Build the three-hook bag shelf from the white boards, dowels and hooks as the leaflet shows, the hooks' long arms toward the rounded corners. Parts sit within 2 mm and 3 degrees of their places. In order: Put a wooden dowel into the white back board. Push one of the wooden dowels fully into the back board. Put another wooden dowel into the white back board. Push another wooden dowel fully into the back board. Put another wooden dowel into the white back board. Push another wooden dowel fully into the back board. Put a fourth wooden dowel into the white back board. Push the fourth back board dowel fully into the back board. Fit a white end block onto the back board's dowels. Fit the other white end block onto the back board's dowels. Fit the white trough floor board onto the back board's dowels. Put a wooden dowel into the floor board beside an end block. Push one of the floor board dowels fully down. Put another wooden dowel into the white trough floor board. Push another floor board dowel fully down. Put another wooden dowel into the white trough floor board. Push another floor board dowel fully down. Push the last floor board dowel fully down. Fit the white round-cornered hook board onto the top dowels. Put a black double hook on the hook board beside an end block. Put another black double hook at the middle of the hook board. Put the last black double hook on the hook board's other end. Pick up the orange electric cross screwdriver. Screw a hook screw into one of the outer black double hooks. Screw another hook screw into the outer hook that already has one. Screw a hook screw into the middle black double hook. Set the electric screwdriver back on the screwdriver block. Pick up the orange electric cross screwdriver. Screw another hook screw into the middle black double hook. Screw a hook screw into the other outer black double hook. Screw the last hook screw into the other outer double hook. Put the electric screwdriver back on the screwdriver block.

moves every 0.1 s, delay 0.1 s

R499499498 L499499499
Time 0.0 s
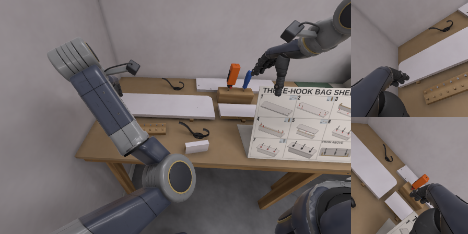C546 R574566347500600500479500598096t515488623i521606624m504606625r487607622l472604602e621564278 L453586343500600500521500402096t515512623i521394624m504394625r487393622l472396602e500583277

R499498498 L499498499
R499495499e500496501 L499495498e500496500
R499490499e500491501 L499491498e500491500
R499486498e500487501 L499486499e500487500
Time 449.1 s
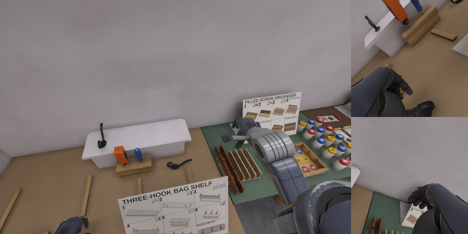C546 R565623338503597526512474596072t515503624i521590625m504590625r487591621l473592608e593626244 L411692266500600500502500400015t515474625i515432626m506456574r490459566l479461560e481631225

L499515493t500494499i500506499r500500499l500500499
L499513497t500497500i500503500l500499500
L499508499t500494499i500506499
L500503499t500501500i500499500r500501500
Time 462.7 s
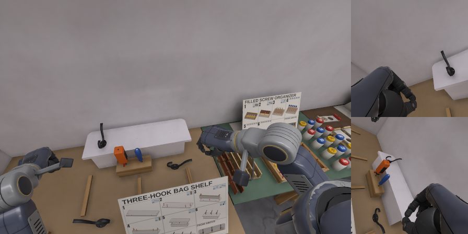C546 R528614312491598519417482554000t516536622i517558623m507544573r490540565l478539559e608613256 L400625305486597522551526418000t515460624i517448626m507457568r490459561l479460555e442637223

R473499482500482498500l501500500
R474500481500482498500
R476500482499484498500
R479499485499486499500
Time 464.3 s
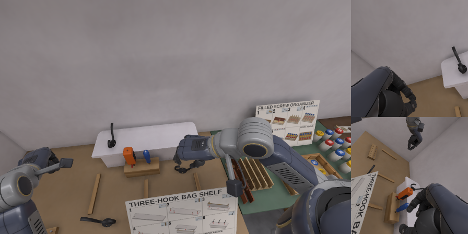C545 R511613302489598515403486520014t515526624i515567625m507544574r490540566l479539559e606608273 L399624306486596522551526418000t515460623i518448625m507457568r490459561l479460555e441638225

B547514566
B545513563
B539511555
B530509543
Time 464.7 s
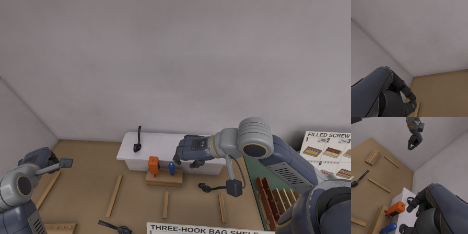C546 R512614301490599514403487520014t515526624i515567625m507544574r490540566l479539559e608608269 L400625304486597521551525418000t515460623i518448625m507457568r490459561l479460555e444637220

B519505528
hold
hold
hold
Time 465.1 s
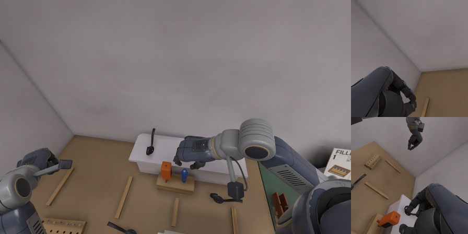C546 R512613300490598514403487520014t515526624i515567625m507544574r490540566l479539559e607608274 L400625303487597522551526418000t515460623i518448625m507457568r490459561l479460555e444637221

hold
hold
hold
hold
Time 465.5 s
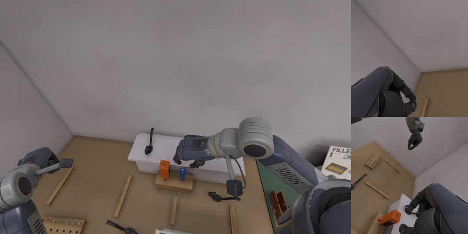C546 R512614302489598514403487520014t515526624i515567625m507544574r490540566l479539559e605608276 L399625305486597522551526418000t515460623i518448625m507457568r490459561l479460555e442637223

hold
hold
hold
R496507495500496500500 Li500503499
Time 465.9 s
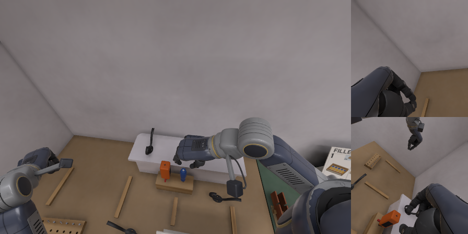C546 R512613301490598514403487520014t515526624i515567625m507544574r490540566l479539559e606608275 L400625305486597522551526418000t515460623i518448625m507457568r490459561l479460555e442637223

R489515492500492499500
R482524489500487498500
R478530486499484498500 Lt500496499
R477532484499482498500
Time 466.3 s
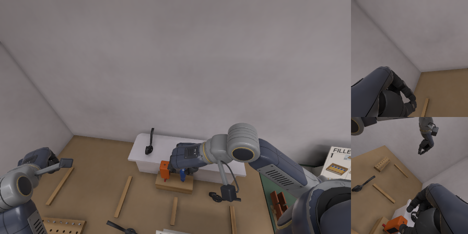C546 R506622298490599512401489505014t515526624i515567625m507544574r490540566l479539559e603610275 L400625305486597522551526418000t515460623i518448625m507457568r490459561l479460555e442637223

R477532482500482498500
R477533482500482498500
R477533483500482498500
R476533483500482498500
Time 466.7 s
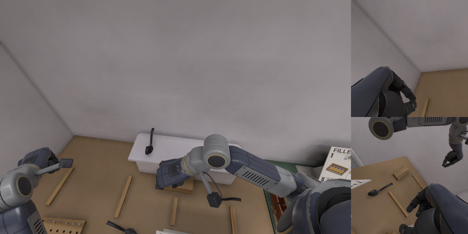C546 R496636291490599509403492478014t515526624i515567625m507544574r490540566l479539559e597614279 L400625305486597522551526418000t514460623i518448625m507457568r490459561l479460555e442637223

R476533483500482498500
R477533483499482498500
R477533483499481498500
R477533483500482498500
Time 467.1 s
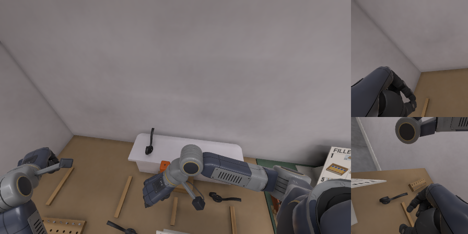C546 R486651283492600505412496452014t515526624i515567625m507544574r490540566l479539559e587616286 L400625305486597522551526418000t514460623i518448625m507457568r490459561l479460555e442637223

R477533483500482498500
R476533483499482499500e466502516
R476533483499482499500
R477533484500482498500
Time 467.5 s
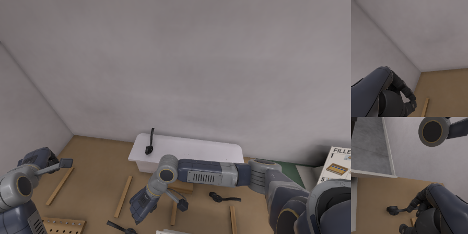C546 R475666276494600502429498429014t515526624i515567625m507544574r490540566l479539559e573618294 L400625305486597522551526418000t514460623i518448625m507457568r490459561l479460555e442637223

R477533483500482498500
R477532483500482498500
R478532483500482499500
R479529485500484499500
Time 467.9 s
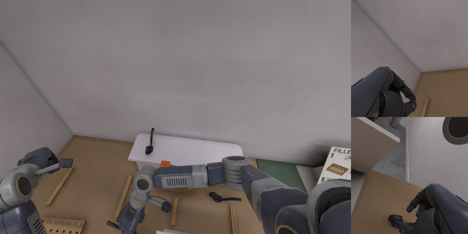C546 R465681269498600501452500413014t515526624i515567625m507544574r490540566l479539559e554618297 L400625305486597522551526418000t514460623i518448625m507457568r490459561l479460555e442637223

R482525487500486499500
R488518491500490499500
R494511494500494500500
R498504497
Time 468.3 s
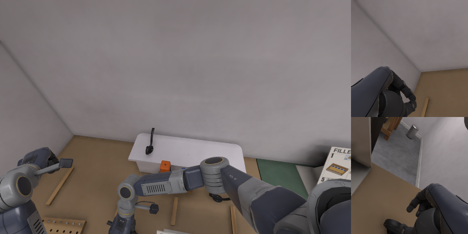C546 R458691264500600500469500405014t515526624i515567625m507544574r490540566l479539559e537618295 L400625305486597522551526418000t514460623i518448625m507457568r490459561l479460555e443637223

hold
hold
hold
hold
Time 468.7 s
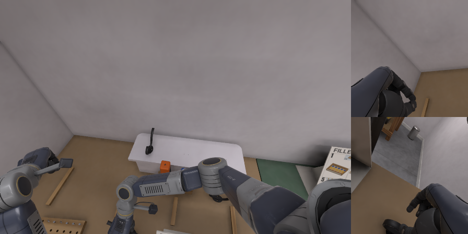C546 R458692264500600500470500405014t515526624i515567625m507544574r490540566l479539559e535618294 L400625305486597522551526418000t514460623i518448625m507457568r490459561l479460555e442637223

hold
R502500500
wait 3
R504507504
R506514508500501500500t500503500i500497500e500500499
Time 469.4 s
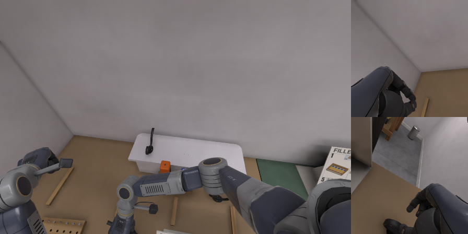C546 R458692264500600500470500405014t515526624i515567625m507544574r490540566l479539559e535618294 L400625305486597522551526418000t514460623i518448625m507457568r490459561l479460555e442637223

R504515506t500504499i501496499
R502513503t501516496i502485496m500500498r500500498l500500498
R502508499t500502500i500498500m499500500r500499500l500500501
R501503499500500500500t501513496i502488496m500500498r500500498l500500499
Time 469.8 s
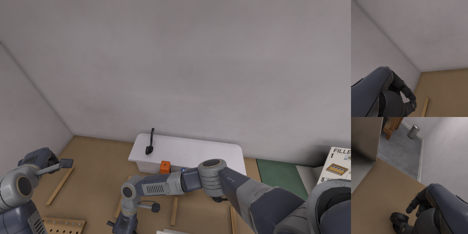C546 R459698267500600500469500405006t515531623i516562624m507544574r490540566l479539559e535619293 L400625305486597522551526418000t514460623i518448625m507457568r490459561l479460555e443637223

Rt502518493i503483493m500500497r500500497l500500497
Rt502517494i503484494l501500497
Rt501514495i502486495m500500497r500500497l501501497
Rt501512496i502489496m500500497r500500497l501501498
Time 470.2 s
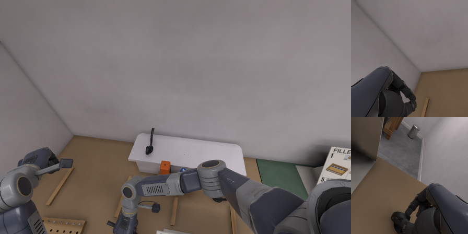C546 R459699267500600500469500405000t516536622i516558623m506544571r490540562l479539556e534619293 L400625305486597522551526418000t514460623i518448625m507457568r490459561l479460555e443637223

R501501500t501510497i501491497m500500497l500500498
Rm500500497r500501497l500500498
Rt501509497i501492497m500500497r500501497l500500498
R501501499m500500497l500501498 Li500502499
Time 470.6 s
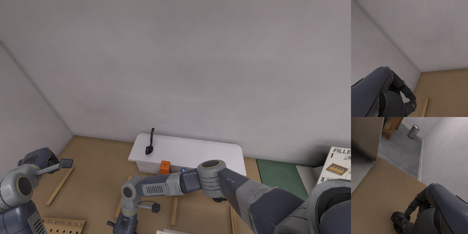C546 R459699267500600500469500405001t516535622i516558624m507544567r490540559l479540554e534619293 L400625305486597522551526418000t514460623i518448625m507457568r490459561l479460555e443637223

Rt500508498m500500497r500501498l500501498
Ri501492498m500501498
Lt501497499
Rt501510497i501491497m500501499r499501499l500501499
hold
hold
Lt500497499
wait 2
R501496500
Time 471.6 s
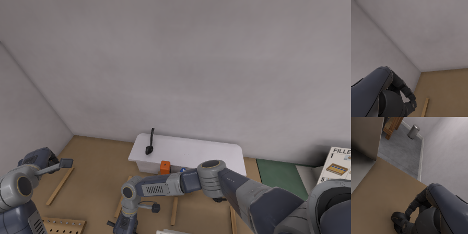C546 R459699267500600500469500405002t516535623i516558624m507545563r490542556l478542551e534619293 L400625305486597522551526418000t515459623i517448625m507457568r490459561l479460555e443637223

R501491500 Li501503499
R501489500
R501489499t500502500i500499500m500500501r500501500l501500501
R501488499t500502500i501497500
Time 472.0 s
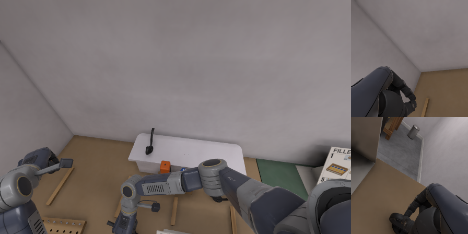C546 R459696267500600500469500405000t516541621i517553622m507545563r490542556l478542551e535618294 L400625305486597522551526418000t515459623i518448625m507457568r490459561l479460555e443637223

R502488499t499496503i499505503m499499512r500498510l501497509
R502493499t499497503i499504503
Rt499499502i499502502r500498508
Rt500503501i500498501
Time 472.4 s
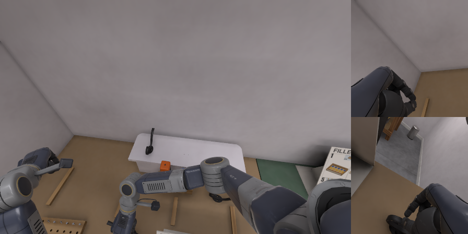C546 R459692267500600500469500405000t516538624i516556625m506543572r490540563l479539558e537618295 L400625305486597522551526418000t515459623i518448625m507457568r490459561l479460555e443637223

Rt500505500i501495500
Ri501495500
Rt500503499i500497499
R501501499t500499499i500500499
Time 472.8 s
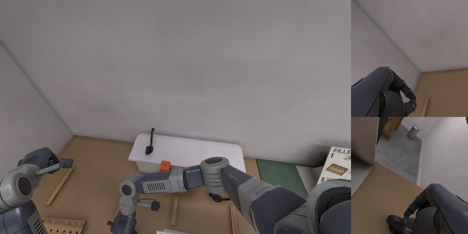C546 R459692267500600500469500405000t515541625i517554626m506544574r490540566l479539560e537618295 L400625305486597522551526418000t515459623i518448625m507457568r490459561l479460555e443637223

R501502499t500492500i499507500
R501503499t500486500i499513500
R500503500t500486500i499513500
R500503500
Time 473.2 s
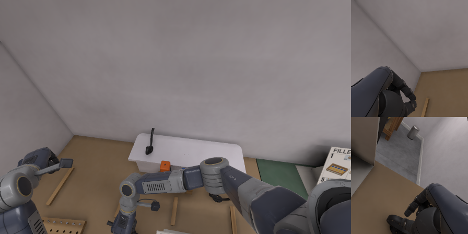C546 R459693267500600500469500405002t515535624i516559626m506544575r490540566l479539560e536618294 L400625305486597522551526418000t515459623i518448625m507457568r490459561l479460555e443637223

R500503499i499504500 Li500503499
R501503499
R501503499
R500504499
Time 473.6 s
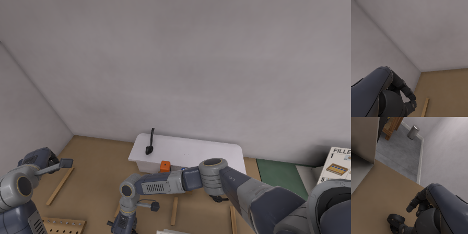C546 R459695267500600500469500405015t515526624i515567625m506544575r490540566l479539560e536618294 L400625305486597522551526418000t515459623i518448625m507457568r490459561l479460555e443637223

R500504499
R501507500
R501511500
R501509499
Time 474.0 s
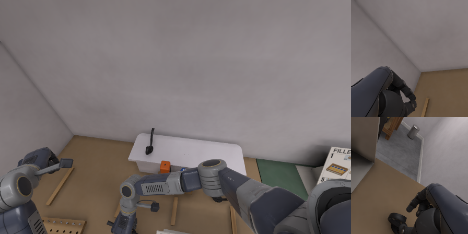C546 R459697267500600500469500405015t515526624i515568625m506544575r490540566l479539560e535619293 L400625305486597522551526418000t515459623i518448625m507457568r490459561l479460555e443637223

R501503499
hold
hold
Rt500505500i500495500
hold
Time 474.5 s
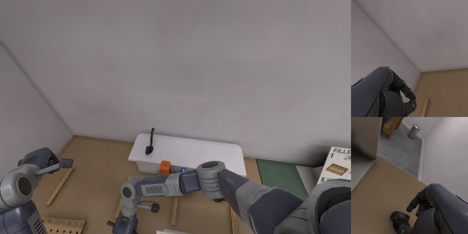C546 R459699267500600500469500405015t515526624i515567625m506544575r490540566l479539560e534619292 L400625305486597522551526418000t515459623i518448625m507457568r490459561l479460555e443637223

Ri500494500
Rt500504500i501494500
Ri501494500
Rt500503500i501494500
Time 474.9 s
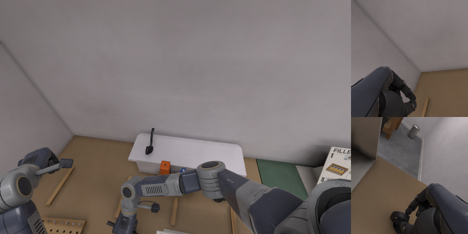C546 R459699267500600500469500405006t516531624i516560626m506544575r490540566l479539560e534619292 L400625305486597522551526418000t515459623i518448625m507457568r490459561l479460555e443637223

Rt499504500i500494500
Rt500501500i500497499
Rt500507498i501492497m500500498r500500499l500500499
Rt501512496i502488495m501500497r500500497l501500497
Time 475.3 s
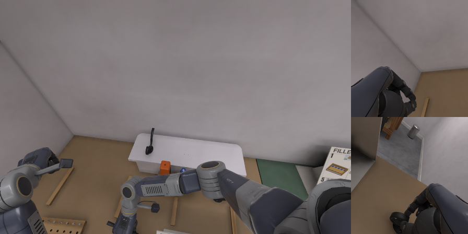C546 R459699267500600500469500405004t515532625i516557626m506544575r490540566l479539560e534619292 L400625305486597522551526418000t515459623i518448625m507457568r490459561l479460555e443637223

Rt501515495i502487495
Rt502515495i503486495m500500497r500500497
Rm500500497r500500497l501500497 Li500504499
Rm500500497
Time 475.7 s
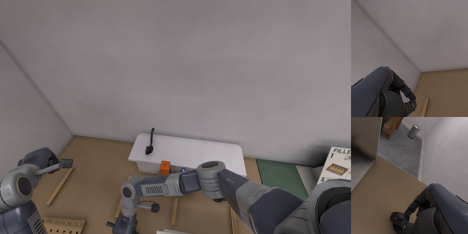C546 R459699267500600500469500405002t515534624i517556626m506544571r490540563l479539557e534619292 L400625305486597522551526418000t515459623i518448625m507457568r490459561l479460555e443637223

Ri501485494m500500497r500500497
Rm500500497r500501497l500500498
hold
Rm500500497r500501498l500501498
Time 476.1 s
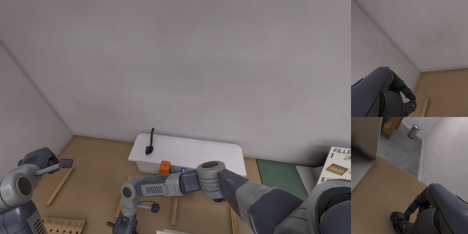C546 R459699267500600500469500405002t515534624i516556626m506544567r490540559l479539554e534619292 L400625305486597522551526418000t514460623i517448625m507457568r490459561l479460555e443637223

hold
Rm500500497r500501498
hold
Rm500501498r500501499l500501499
hold
Li501503499
Rr499501499l500501499
R501498499
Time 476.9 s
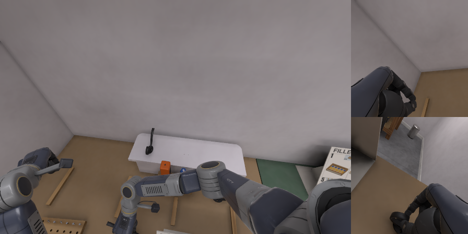C546 R459699267500600500469500405002t515534624i516556626m507545563r490542557l478541551e534619292 L400625305486597522551526418000t515460623i518448625m507457568r490459561l479460555e443637223

R501494499 Li500503499
R501490499
R502488500
R502487500
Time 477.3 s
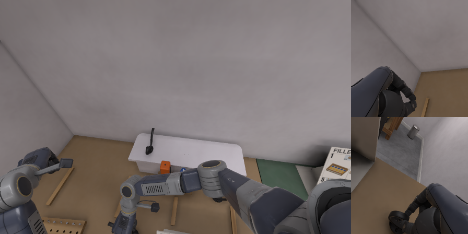C546 R459697267500600500469500405002t515534624i516556626m507545563r490542556l478542551e535619293 L400625305486597522551526418000t515460623i518448625m507457568r490459561l479460555e443637223

R501487499
R501490499
R501494499
hold
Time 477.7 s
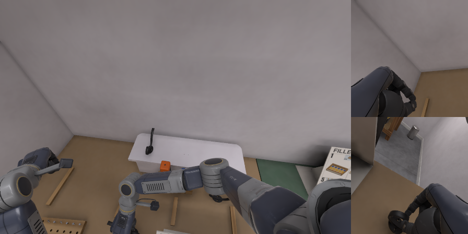C546 R459692267500600500469500405002t515534624i516556626m507545563r490542556l478542551e536618294 L400625305486597522551526418000t515460623i518448625m507457568r490459561l479460555e443637223

hold
R503490503500502500500e506496506
R506479506500505500500e514495510
R509466511500508500500e522494512
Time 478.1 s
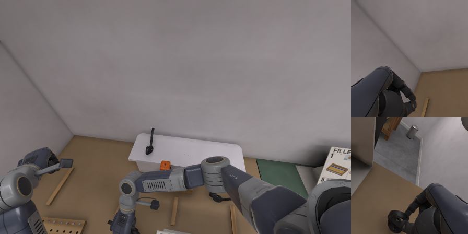C546 R459689268500600500467500406002t515534624i516556626m507545563r490542556l478542551e537617295 L400625305487597522551526418000t515460623i518448625m507457568r490459561l479460555e443637223

R511457514500511500500e526493513
R512452516500512500500e527491512
R513452516500512500500e525490511
R513451516500513500500e523489511
